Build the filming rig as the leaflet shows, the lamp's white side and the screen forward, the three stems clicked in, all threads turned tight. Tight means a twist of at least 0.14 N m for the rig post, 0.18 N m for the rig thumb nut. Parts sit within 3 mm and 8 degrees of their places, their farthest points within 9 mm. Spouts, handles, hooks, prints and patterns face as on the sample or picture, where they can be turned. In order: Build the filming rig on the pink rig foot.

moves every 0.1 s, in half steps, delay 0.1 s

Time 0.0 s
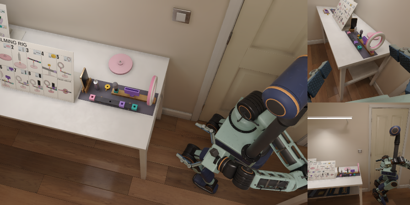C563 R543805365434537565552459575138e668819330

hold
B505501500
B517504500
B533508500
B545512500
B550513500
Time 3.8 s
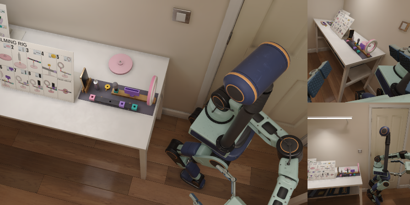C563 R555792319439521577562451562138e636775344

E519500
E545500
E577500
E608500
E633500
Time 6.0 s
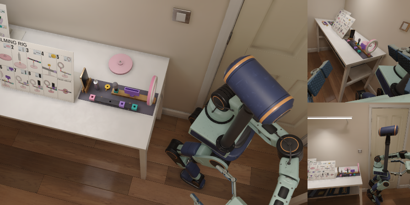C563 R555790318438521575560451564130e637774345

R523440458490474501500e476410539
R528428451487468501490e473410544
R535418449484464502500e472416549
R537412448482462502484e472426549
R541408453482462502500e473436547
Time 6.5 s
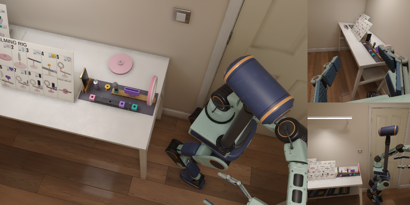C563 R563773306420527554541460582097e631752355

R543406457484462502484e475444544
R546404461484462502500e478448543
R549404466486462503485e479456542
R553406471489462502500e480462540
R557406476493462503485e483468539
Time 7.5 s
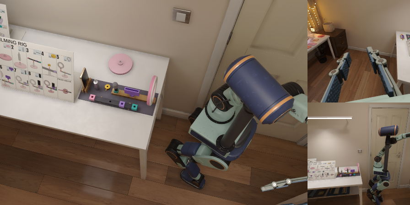C563 R593717292407528478472482594045e618728380

R534392518486466493500e479476539
R513394516482464483500e464474539
R491396513481460478500e451472537
R469400513486458478500e438472545
R456408519492456480500
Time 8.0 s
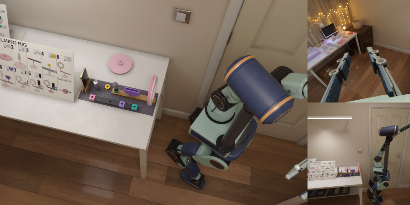C563 R597687298424533444441502581045e608721390

R446424524496456485500
R441438528498456492500
R435454529499460497500
R435466529498466499500
R428474531497472498500
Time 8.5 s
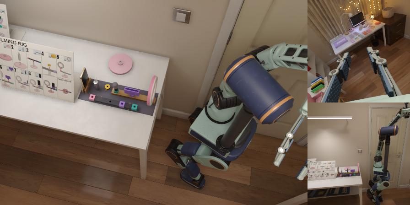C563 R584670305451536421417509555045e596716405

R420478533495476497500
R405482537491482496500e474502571
R398488540487488494500e471506572
R392498543483496489500e471508572
R387504547481504485500e476512571
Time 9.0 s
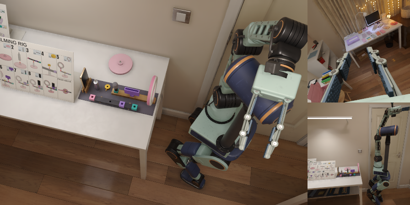C563 R558665316470530409408516536045e587716429

R387510547479512481500e483514568
R387516550478520478500e491516564
R392524550477524477500
R394528554476526474500
R400532556476528472500
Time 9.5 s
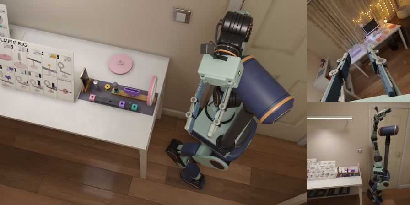C563 R528669330462517409419541542045e585721446

R406536557474528471500
R414542563472528469500
R419546566472530469500
R428550567471530471500
R437554566472530469500
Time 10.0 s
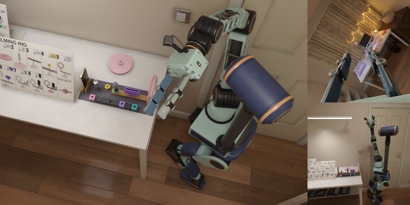C563 R506679345445508417443569544045e591724455

R442558569471530468500
R447560568472530469500
R450566568475532469500
R453568567479534467500
R456568562483536467500
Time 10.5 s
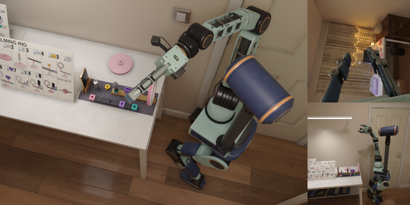C563 R491695363427506432477592533045e606726457

R456566562487538469500
R454566561491540470500
R454566561496542471500
R453566563500542471500
R454564565501544469500
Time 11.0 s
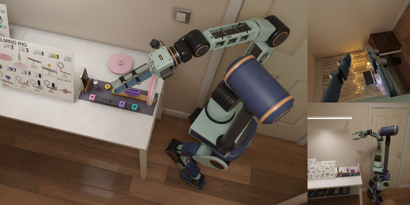C563 R478714380410524463517596522045e618721435

R455564566504544469500
R458566566507544468500
R462570568508544467500
R464570565508542467500
R468572563507540464500
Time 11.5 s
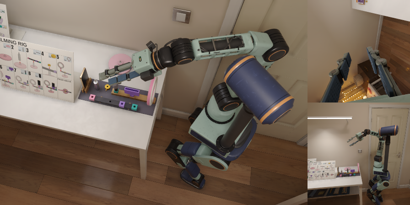C563 R467732398415552501552585512045e605716418

R470574559508536462500
R469578556508530460500
R469582554505528457500
R468586551501522455500
R468586548498514453500
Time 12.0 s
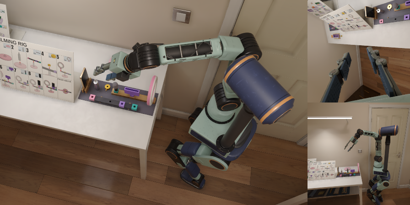C563 R458754413444579526581559495045e576717414

R467588545492506454500
R465590541487500455500
R464586539482492459500
R467582535477488466500
R474570531477486473500
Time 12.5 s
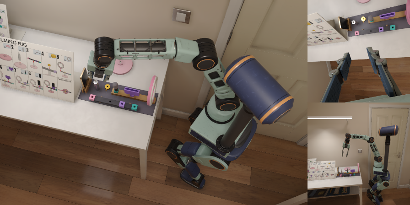C563 R449775424479596519597523490045e548726416

R481556525480486479500
R488536518486490488500
R493520510492494494500
R498508503
R499502502498500499500
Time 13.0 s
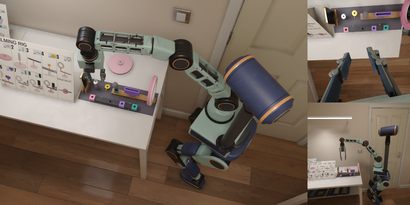C563 R444789430495600502600505499045e532738424

R500500500
hold
E499500
E485501
E460502
E427504
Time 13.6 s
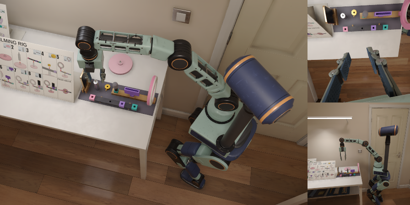C563 R444789430496600502600504499045e531739424

E395506
E370508
E353509
E349510
E354509
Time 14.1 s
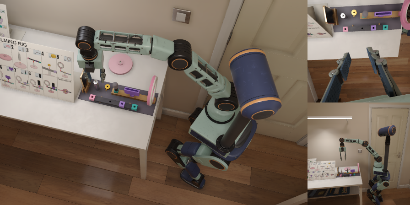C563 R444789430496600502600504499045e531738424

E371508
E397506
E431504
hold
hold
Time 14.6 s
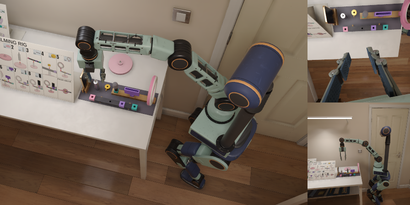C563 R444789430496600502600504499045e531738424

hold
hold
hold
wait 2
R496516511500498500500
R491534523500496500500
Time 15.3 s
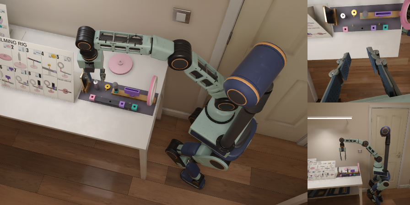C563 R444789430496600502600504499045e531738424

R485556538500488500500
R481570549500478500500
R479580556499472498500
R475586559499468498500
R475586559500466500500
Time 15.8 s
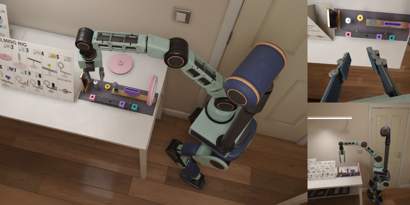C563 R440804441497600502599503514045e528743430

R477586560500464500500
R477586560499464498500
R479588556499468498500
R483584545500474500500
R488572533501482502500
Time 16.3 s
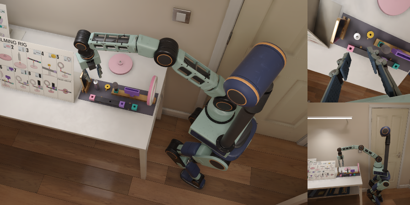C563 R433828458499600500590501545045e519757440

R492558519501490502500
R496540508
R498520501
hold
hold
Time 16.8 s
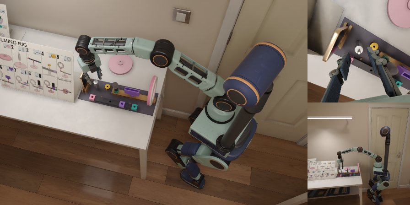C563 R431842462498600501585501552045e516763443

hold
hold
R500514500
R501530502
R501544502500498500500
R500548503
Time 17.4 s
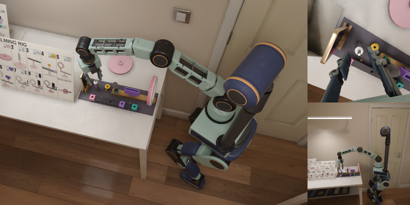C563 R431846463498600501585501552045e516764444

R498546501
R500540500
R500530500
R501524502
R500514500
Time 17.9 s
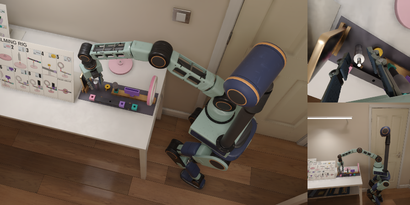C563 R431856463498600501585501553045e515767444

hold
hold
R500498500500500500466
hold
hold
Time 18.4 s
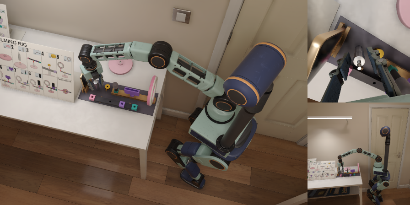C563 R431858463498600501585501553038e514767444

hold
hold
hold
hold
hold
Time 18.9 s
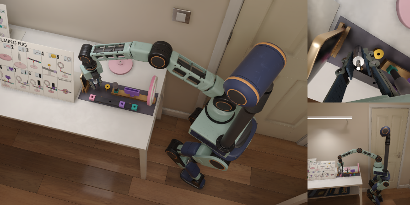C563 R431858463498600501585501553024e514767444

R500482500
R503464503500498500500
R513450516
R525452534500494500500
R542462561500488500500
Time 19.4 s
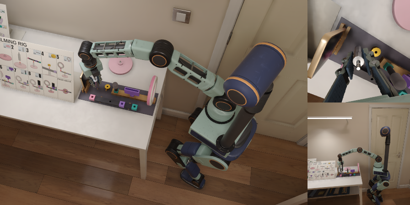C563 R432850465498600502584501554024e518762446

R557476580500482500500
R563484590499480498500
R563486590499478498500
R565486589499478498500
R565488589500478500500
